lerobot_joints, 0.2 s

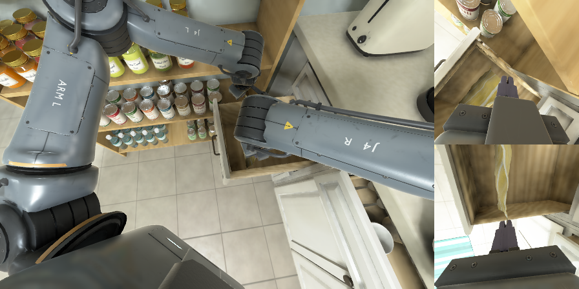R joints 121 0 -115 106 -71 18 -37, 421 -11 788, 14 -18 -97, 72 -65 22, 2. L joints 116 20 -127 90 -59 -1 -129, 633 166 787, 42 11 -90, 87 -32 37, 2. Torso joints 422. Base. Head 31 69. Camera 208 29 1289, 31 19 -93, 52 -85 0
{"right_j1.pos": 120.9, "right_j2.pos": 0.3, "right_j3.pos": -115.1, "right_j4.pos": 106.1, "right_j5.pos": -70.6, "right_j6.pos": 17.6, "right_j7.pos": -36.5, "right_grip.pos": 2, "left_j1.pos": 115.8, "left_j2.pos": 19.9, "left_j3.pos": -126.6, "left_j4.pos": 89.5, "left_j5.pos": -59.5, "left_j6.pos": -1.1, "left_j7.pos": -128.8, "left_grip.pos": 2, "t1.pos": 421.8, "forward.pos": 0.0, "left.pos": 0.0, "turn_left.pos": 0.0, "pan.pos": 31.4, "tilt.pos": 68.8}

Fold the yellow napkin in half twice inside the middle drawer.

{"right_j1.pos": 119.5, "right_j2.pos": -0.1, "right_j3.pos": -115.7, "right_j4.pos": 106.0, "right_j5.pos": -69.6, "right_j6.pos": 16.4, "right_j7.pos": -36.2, "right_grip.pos": 0, "left_j1.pos": 112.8, "left_j2.pos": 21.0, "left_j3.pos": -123.9, "left_j4.pos": 89.1, "left_j5.pos": -61.5, "left_j6.pos": -3.9, "left_j7.pos": -130.4, "left_grip.pos": 0, "t1.pos": 421.6, "forward.pos": 0.0, "left.pos": 0.0, "turn_left.pos": 0.0, "pan.pos": 31.4, "tilt.pos": 68.8}
